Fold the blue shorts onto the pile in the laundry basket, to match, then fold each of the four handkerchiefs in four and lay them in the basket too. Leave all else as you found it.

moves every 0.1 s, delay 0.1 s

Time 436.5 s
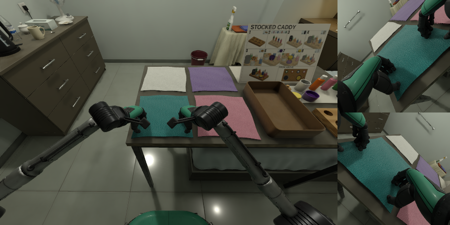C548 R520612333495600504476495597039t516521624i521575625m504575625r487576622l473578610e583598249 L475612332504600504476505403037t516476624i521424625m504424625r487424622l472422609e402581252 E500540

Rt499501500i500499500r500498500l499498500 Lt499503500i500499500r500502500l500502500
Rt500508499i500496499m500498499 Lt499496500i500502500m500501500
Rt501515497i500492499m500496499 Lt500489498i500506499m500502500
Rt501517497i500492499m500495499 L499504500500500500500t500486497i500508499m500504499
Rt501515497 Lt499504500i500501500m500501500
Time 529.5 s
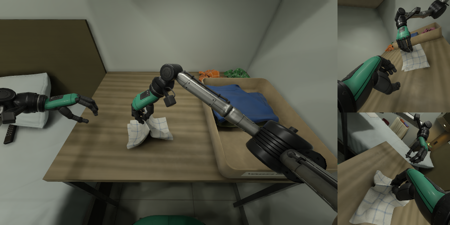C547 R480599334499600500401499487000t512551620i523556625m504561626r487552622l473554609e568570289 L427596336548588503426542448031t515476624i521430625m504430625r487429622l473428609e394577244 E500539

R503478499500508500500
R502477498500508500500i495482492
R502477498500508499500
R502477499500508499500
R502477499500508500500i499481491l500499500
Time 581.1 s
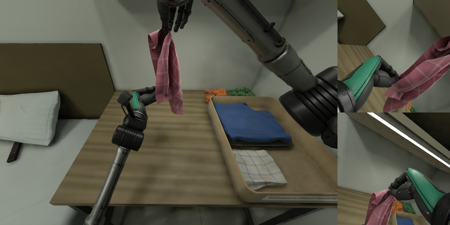C540 R502512360489582556520447582000t515539625i522548625m506548626r487547622l473549610e573533298 L494561357569500572572500431000t514461625i521451625m505452626r487453622l473451609e451606238 E500532

hold
Lt506461478
hold
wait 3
R506502499499497502500 L496493499499504504500e473497512
R511504498499494503500 L492487499498509508500e452492522
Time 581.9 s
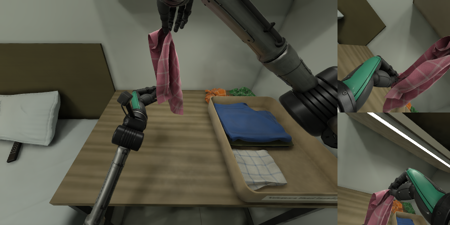C540 R502512360489582556520447582000t515539625i522548625m506548626r487547622l473549610e573533298 L494561357569500572572500431000t514458625i522452625m504453625r487453622l473451609e451606238 E500532

R513505498499492504500 L489484499498511510500e447487525
R513504498499492504500 L489485498498510511500e452484522
R513504498499492504500 L490485498498510511500e454480521
R513504498499492504500 L491484498498510511500
R513504498499492504500 L491485499498511511500
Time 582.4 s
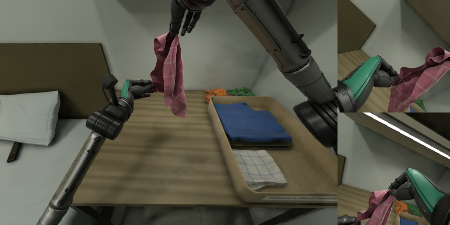C540 R507514359476582552513450585000t515539625i522548625m506548626r487547622l473549610e583539295 L489555356579515560559509420000t513458624i522452625m504453625r487453622l473451609e427599249 E500532

R513504498499493504500 L490485499498511511500m501511494
R513504499498493504500 L490485499498510510500
R513504498498492504500 L490485498498510510500
R513504498499492504500 L491485498498511511500
R512505498499493504500 L491484499499510511500
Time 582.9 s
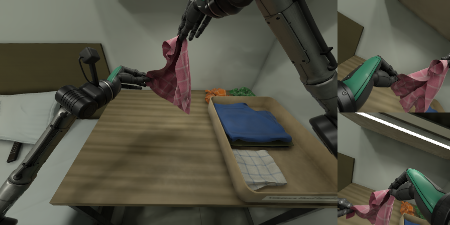C540 R514517358464581546504453588000t515539625i522548625m506548626r487547622l473549610e592546291 L485548355584533544541515410000t514457624i522452625m505452626r487453622l473451609e408585258 E500532

R510505498499494504500 L493483499501509512500
R508505498498495505500e512506491 L494482499502509512500
R506505497497496505500 L496482499503509513500
R505506497497496505500 L496481499504508513500
R506506497498496505500 L496482499504508513500
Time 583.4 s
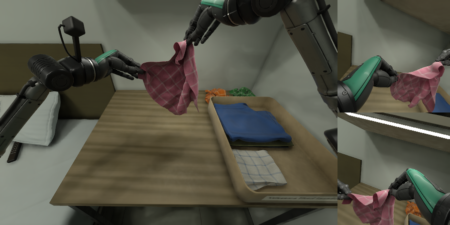C540 R518519357453579539499455589000t515539625i522548625m506548626r487547622l473549610e599550286 L481540354581550530521524405000t514457624i522452625m505452626r487453622l473451609e399571264 E500532

R506506497498496504500 L496482499504508513500
R506506498497496504500 L497481499504508513500
R506506498497496505500 L497481499504508513500
R505506498497495505500 L497482499504508512500
R505506497498495504500 L497482499504508512500
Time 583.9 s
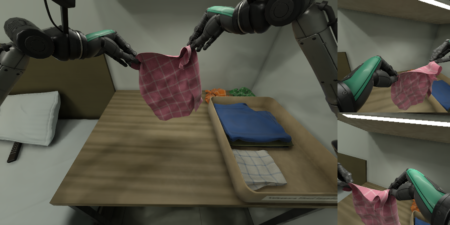C540 R521523356443576531495459591000t515539625i522548625m506549626r487547622l473549610e602555282 L479531353571567524500533406000t513457624i522452625m505452626r487453622l473451609e398561270 E500532

R506506497498496504500 L497481498504508513500
R506505497498497505500 L497482498504508512500
R503503498498498503500 L498489499503505508500
R501501500499499501500 L499496500
hold
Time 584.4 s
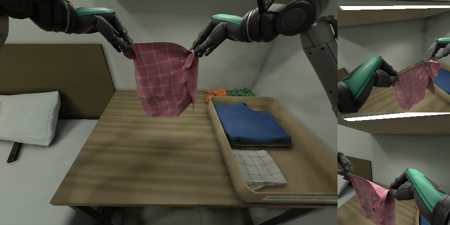C540 R523526354436573524492462592000t515539625i522548625m506549626r487547622l473549610e605558279 L477523352559578520481538409000t513457624i522452625m505452626r487453622l473451609e400553275 E500532

hold
hold
hold
hold
hold
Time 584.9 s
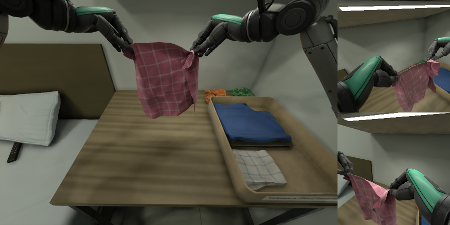C540 R523526354436573524492463592000t515539625i522548625m506549626r487547622l473549610e605558279 L477523352558579520481538409000t513457624i522452625m505452626r487453622l473451609e400553275 E500532

hold
hold
hold
hold
hold
hold
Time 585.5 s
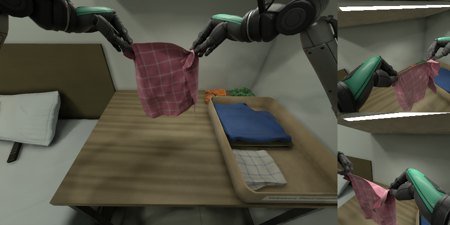C540 R523526354436573524492463592000t515539625i522548625m506549626r487547622l473549610e605558279 L477523352558579520481538409000t513457624i522452625m505452626r487453622l473451609e400553275 E500532

hold
hold
hold
hold
hold
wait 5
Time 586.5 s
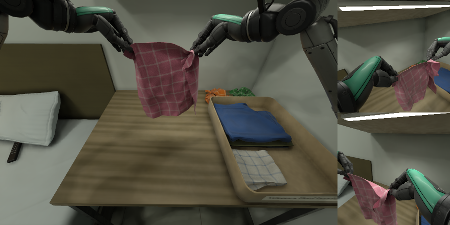C540 R523526354436573524492463592000t515539625i522548625m506549626r487547622l473549610e605558279 L477523352558579520481538409000t513457624i522452625m505452626r487453622l473451609e400553275 E500532

hold
hold
hold
hold
hold
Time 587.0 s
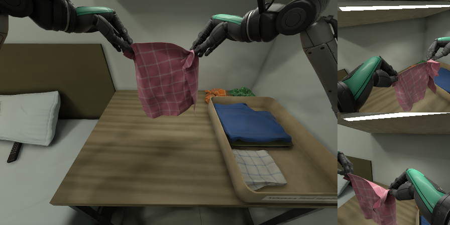C540 R523526354436573524492463592000t515539625i522548625m506549626r487547622l473549610e605558279 L477523352558579520481538409000t513457624i522452625m505452626r487453622l473451609e400553275 E500532

hold
hold
hold
hold
hold
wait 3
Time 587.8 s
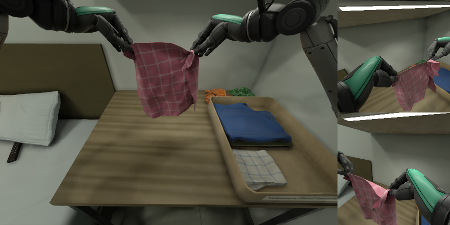C540 R523526354436573524492463592000t515539625i522548625m506549626r487547622l473549610e605558279 L477523352558579520481538409000t513457624i522452625m505452626r487453622l473451609e400553275 E500532

hold
hold
hold
hold
R498506498498499504500 L500493499504501505500
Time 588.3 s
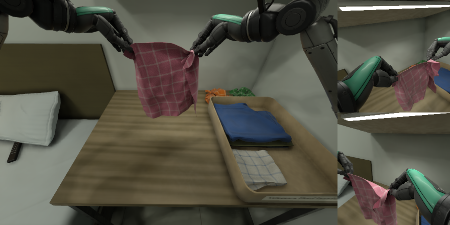C540 R523526354436573524492463592000t515539625i522548625m506549626r487547622l473549610e605558279 L477523352559579520481538409000t513457624i522452625m505452626r487453622l473451609e400553275 E500532

R495513498495498508500 L500487498508502511500
R494517498494498510500 L501484497509503514500
R494517498494498510500 L501484498509503514500
R493517498494498510500 L501484498509503513500
R492517498494498511500 L501485498509503512500
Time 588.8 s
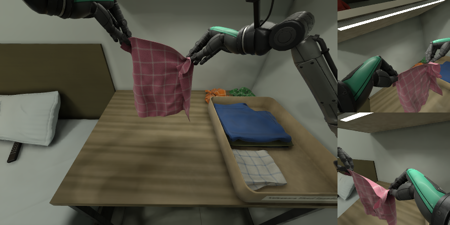C540 R521532353427566517494469595000t515540625i522548625m506549627r487547622l473549610e605564276 L476518352545585528470544415000t513457624i522452625m505451626r487453622l473451609e401547278 E500532

R488520497494499511500 L500491498506502508500
R484523497494500512500
R481525497494500512500
R481525497494500512500
R481525497494500512500
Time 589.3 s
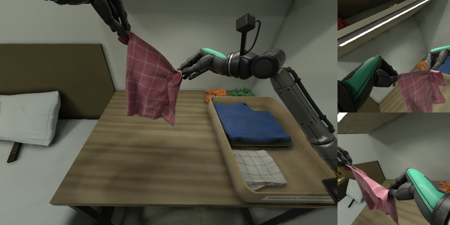C540 R513542352414550509497479598000t515540625i522549625m506549627r487547622l473549610e602574271 L476514352535587534462547420000t513456624i522452625m505451627r487453622l473451609e402544280 E500532

R483524497495500512500
R491518497496500508500t504530485i497485493m499492494r500503500l499502500
R499511498497500504500t502516495i498494498m499497497l500503500
R504506499498500503500t500498499i499507500m499507498r500511501l500507500
R505506499t500502500i498502500m500502499r500503500l500503500
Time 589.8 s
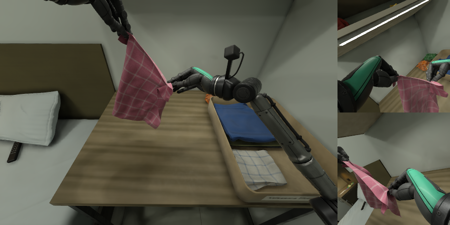C540 R507552350407536505500487599000t515540625i523549625m504550626r487549622l472551610e598583266 L476514352536587534463547420000t513456624i522452625m505451627r487453622l473451609e402544280 E500532

R505507499498500502500t502497499i499510500m500507498r500507499l500507500
R505506499498499502500i499505499m500503500r500502499l500503500
R505506498498499503500t501492499i500509499m500508500r500508500l499508500
R506507498498500503500t500497500i500501500m500502501r500503500l500503500
R512512498498502504500t500493500i501505500m500506500r500507500l500507500
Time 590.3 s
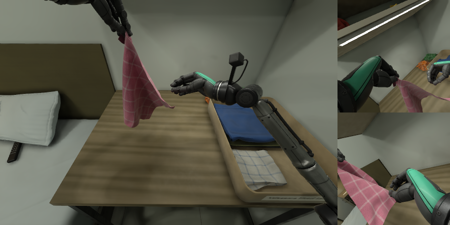C540 R509555350405532503500491600007t515537624i520559625m504557625r487558622l472559610e599584263 L476514351536587534463547420000t513456624i522452625m505451627r487453622l473451609e402544280 E500532

R519518497497503505500t500496500i500502500r500504500
R523522496496503506500t500491500i500508500m500509500r500509500l501508500
R524522496497503507500t500497500i500502500m500503500r500502500l500503500
R524522497497503507500t500494500i500506500m500506500r501506500l500507500
R522521497497503506500t500495500i500505500m500505500r501505500l499506500
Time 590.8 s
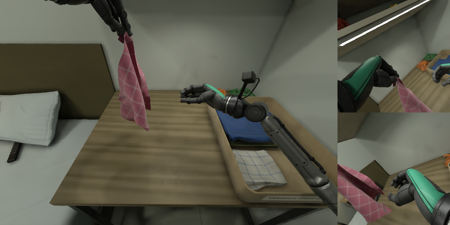C540 R519564349403523506505496600024t515527624i521566625m504566625r487567622l473568610e604587252 L476514351536587534463547420000t513456624i522452625m505451627r487453622l473451609e402544280 E500532

R513513498498502503500
R504504499499501501500e504499496
hold
hold
hold
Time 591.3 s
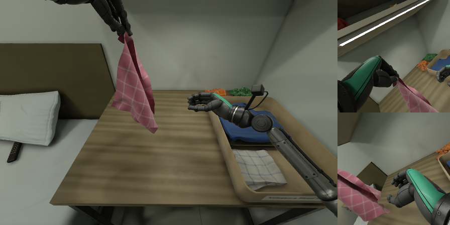C540 R525570348402518509509500600033t515523624i521571625m504571625r488572622l472574610e606587246 L476514351536587534463547420000t513456624i522452625m505451627r487453622l473451609e402544280 E500532

hold
hold
hold
hold
hold
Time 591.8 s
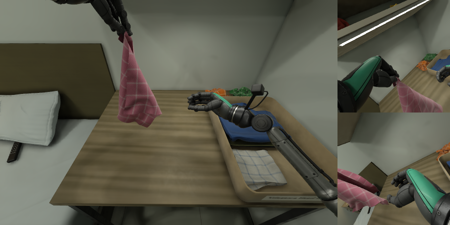C540 R525569348402518508509500600034t515523624i521571625m504571625r488572622l472574610e606587246 L476514351536587534463547420000t513456624i522452625m505451627r487453622l473451609e402544280 E500532

hold
hold
hold
hold
hold
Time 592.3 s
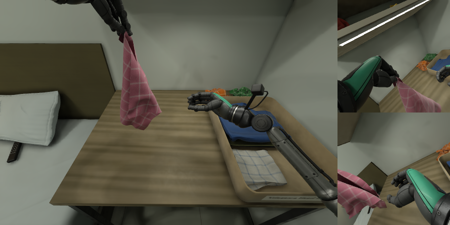C540 R525569348402518508509500600034t515523624i521571625m504571625r488572622l472574610e606587246 L476514351536587534463547420000t513456624i522452625m505451627r487453622l473451609e402544280 E500532

hold
hold
hold
hold
hold
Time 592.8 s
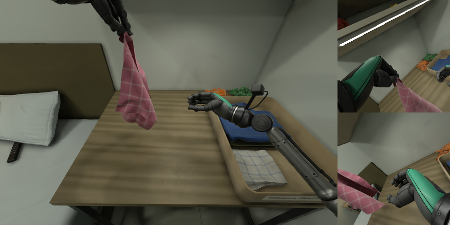C540 R525569348402518508509500600034t515523624i521571625m504571625r488572622l472574610e606587246 L476514351536587534463547420000t513456624i522452625m505451627r487453622l473451609e402544280 E500532

hold
hold
hold
hold
hold
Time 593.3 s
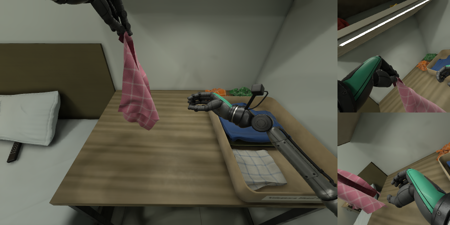C540 R525569348402518508509500600034t515523624i521571625m504571625r488572622l472574610e606587246 L476514351536587534463547420000t513456624i522452625m505451627r487453622l473451609e402544280 E500532

hold
hold
hold
hold
hold
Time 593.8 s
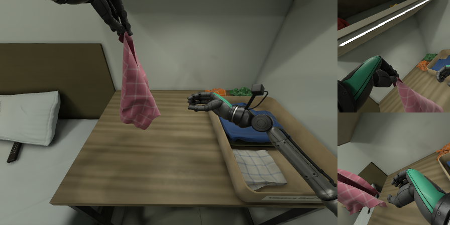C540 R525569348402518508509500600034t515523624i521571625m504571625r488572622l472574610e606587246 L476514351536587534463547420000t513456624i522452625m505451627r487453622l473451609e402544280 E500532

hold
hold
hold
hold
hold
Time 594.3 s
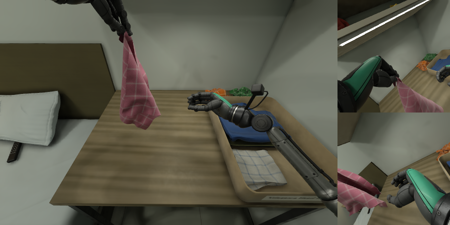C540 R525569348402518508509500600034t515523624i521571625m504571625r488572622l472574610e606587246 L476514351536587534463547420000t513456624i522452625m505451627r487453622l473451609e402544280 E500532

hold
hold
hold
hold
hold
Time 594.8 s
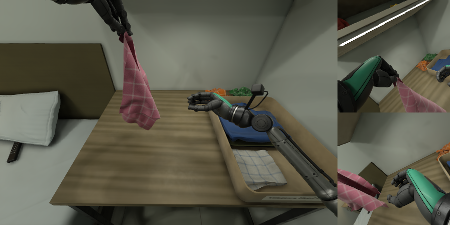C540 R525569348402518508509500600034t515523624i521571625m504571625r488572622l472574610e606587246 L476514351536587534463547420000t513456624i522452625m505451627r487453622l473451609e402544280 E500532

hold
hold
hold
hold
hold
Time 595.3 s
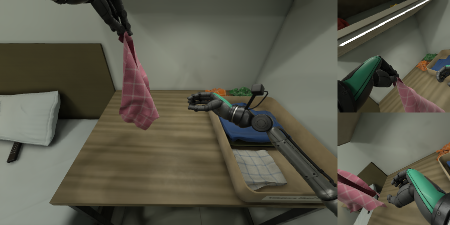C540 R525569348402518508509500600034t515523624i521571625m504571625r488572622l472574610e606587246 L476514351536587534463547420000t513456624i522452625m505451627r487453622l473451609e402544280 E500532

hold
hold
hold
hold
hold
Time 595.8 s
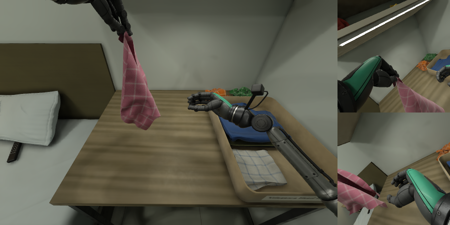C540 R525569348402518508509500600034t515523624i521571625m504571625r488572622l472574610e606587246 L476514351536587534463547420000t513456624i522452625m505451627r487453622l473451609e402544280 E500532

hold
hold
hold
hold
hold
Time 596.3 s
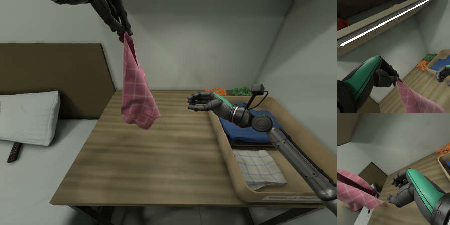C540 R525569348402518508509500600034t515523624i521571625m504571625r488572622l472574610e606587246 L476514351536587534463547420000t513456624i522452625m505451627r487453622l473451609e402544280 E500532

hold
hold
hold
hold
hold
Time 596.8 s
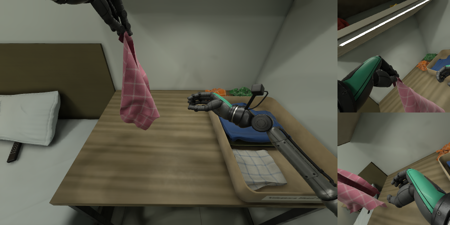C540 R525569348402518508509500600034t515523624i521571625m504571625r488572622l472574610e606587246 L476514351536587534463547420000t513456624i522452625m505451627r487453622l473451609e402544280 E500532

hold
hold
hold
hold
hold
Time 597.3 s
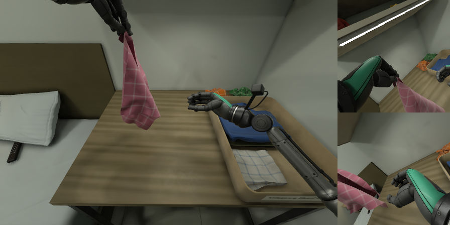C540 R525569348402518508509500600034t515523624i521571625m504571625r488572622l472574610e606587246 L476514351536587534463547420000t513456624i522452625m505451627r487453622l473451609e402544280 E500532

hold
hold
hold
hold
hold
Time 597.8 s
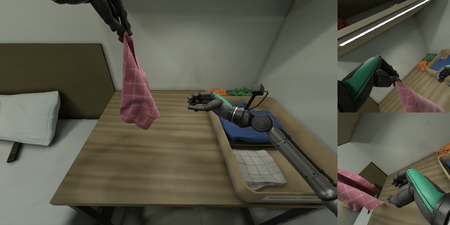C540 R525569348402518508509500600034t515523624i521571625m504571625r488572622l472574610e606587246 L476514351536587534463547420000t513456624i522452625m505451627r487453622l473451609e402544280 E500532

hold
hold
hold
hold
hold
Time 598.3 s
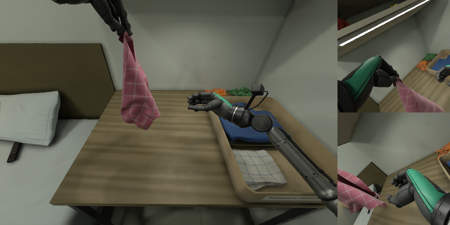C540 R525569348402518508509500600034t515523624i521571625m504571625r488572622l472574610e606587246 L476514351536587534463547420000t513456624i522452625m505451627r487453622l473451609e402544280 E500532

hold
hold
hold
hold
hold
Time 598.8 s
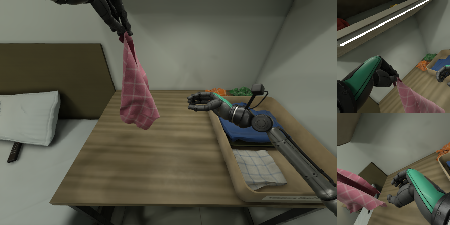C540 R525569348402518508509500600034t515523624i521571625m504571625r488572622l472574610e606587246 L476514351536587534463547420000t513456624i522452625m505451627r487453622l473451609e402544280 E500532

hold
hold
hold
hold
hold
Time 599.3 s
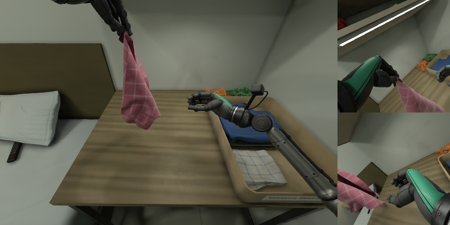C540 R525569348402518508509500600034t515523624i521571625m504571625r488572622l472574610e606587246 L476514351536587534463547420000t513456624i522452625m505451627r487453622l473451609e402544280 E500532

hold
hold
hold
hold
hold
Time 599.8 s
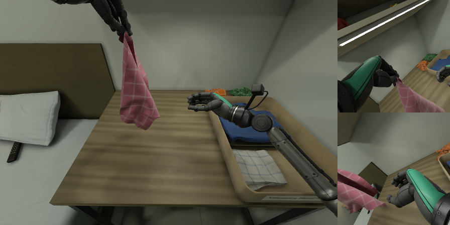C540 R525569348402518508509500600034t515523624i521571625m504571625r488572622l472574610e606587246 L476514351536587534463547420000t513456624i522452625m505451627r487453622l473451609e402544280 E500532

hold
hold
hold
hold
hold
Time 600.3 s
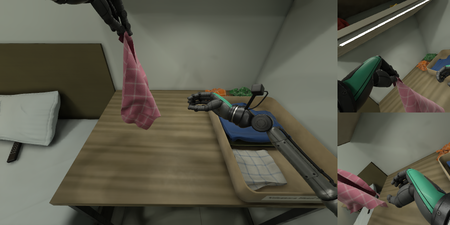C540 R525569348402518508509500600034t515523624i521571625m504571625r488572622l472574610e606587246 L476514351536587534463547420000t513456624i522452625m505451627r487453622l473451609e402544280 E500532

hold
hold
hold
hold
hold
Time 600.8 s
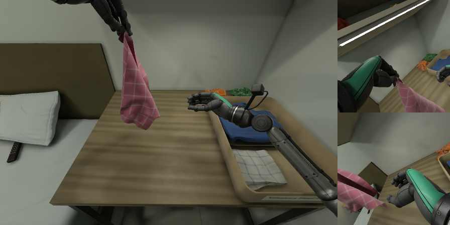C540 R525569348402518508509500600034t515523624i521571625m504571625r488572622l472574610e606587246 L476514351536587534463547420000t513456624i522452625m505451627r487453622l473451609e402544280 E500532

hold
hold
hold
hold
hold
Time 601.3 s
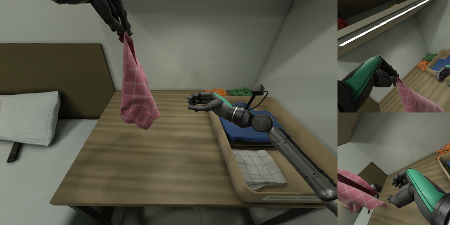C540 R525569348402518508509500600034t515523624i521571625m504571625r488572622l472574610e606587246 L476514351536587534463547420000t513456624i522452625m505451627r487453622l473451609e402544280 E500532

hold
hold
hold
hold
hold
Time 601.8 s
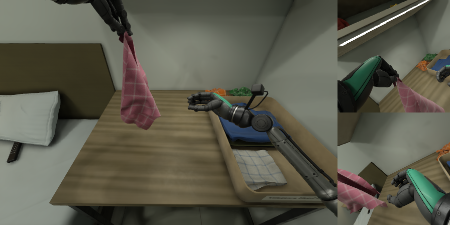C540 R525569348402518508509500600034t515523624i521571625m504571625r488572622l472574610e606587246 L476514351536587534463547420000t513456624i522452625m505451627r487453622l473451609e402544280 E500532

hold
hold
hold
hold
hold
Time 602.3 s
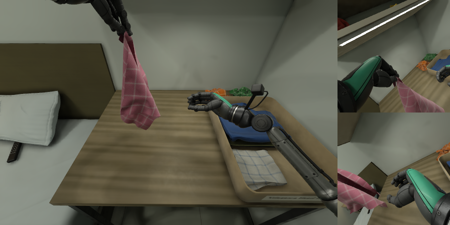C540 R525569348402518508509500600034t515523624i521571625m504571625r488572622l472574610e606587246 L476514351536587534463547420000t513456624i522452625m505451627r487453622l473451609e402544280 E500532

hold
hold
hold
hold
hold
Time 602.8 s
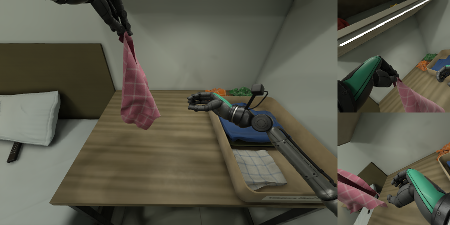C540 R525569348402518508509500600034t515523624i521571625m504571625r488572622l472574610e606587246 L476514351536587534463547420000t513456624i522452625m505451627r487453622l473451609e402544280 E500532

hold
hold
hold
hold
hold
